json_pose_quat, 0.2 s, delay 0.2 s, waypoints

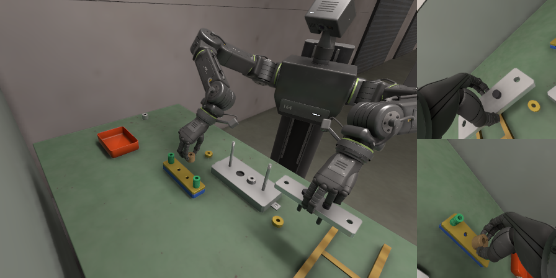R 599 -242 948, -5 -14 -99, 95 -31 -1, 20, tips 12 22 104, 20 56 105, 5 55 106, -8 36 47, -18 35 43. L 645 120 1010, 0 0 -100, -95 30 0, 43, tips 13 -11 105, 20 -67 106, 6 -67 105, -8 -36 47, -18 -35 42. Camera 1062 68 1368, -74 -40 -54, -51 86 7
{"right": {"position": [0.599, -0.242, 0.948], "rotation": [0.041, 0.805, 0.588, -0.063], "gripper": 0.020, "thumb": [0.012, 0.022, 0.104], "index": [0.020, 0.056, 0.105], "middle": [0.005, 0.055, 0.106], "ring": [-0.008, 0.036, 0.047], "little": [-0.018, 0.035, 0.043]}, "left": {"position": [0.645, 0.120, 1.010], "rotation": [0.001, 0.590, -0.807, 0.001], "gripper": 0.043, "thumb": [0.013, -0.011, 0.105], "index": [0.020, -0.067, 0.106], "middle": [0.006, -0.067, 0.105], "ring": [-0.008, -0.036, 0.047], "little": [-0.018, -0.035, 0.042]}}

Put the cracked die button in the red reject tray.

{"right": {"position": [0.615, -0.308, 0.950], "rotation": [0.044, 0.806, 0.587, -0.063], "gripper": 0.004, "thumb": [0.013, 0.034, 0.101], "index": [0.018, 0.048, 0.103], "middle": [0.005, 0.048, 0.103], "ring": [-0.009, 0.036, 0.047], "little": [-0.018, 0.034, 0.044]}, "left": {"position": [0.644, 0.119, 1.013], "rotation": [0.000, 0.589, -0.808, 0.001], "gripper": 0.029, "thumb": [0.016, -0.046, 0.094], "index": [0.018, -0.048, 0.102], "middle": [0.005, -0.050, 0.100], "little": [-0.018, -0.035, 0.043]}}
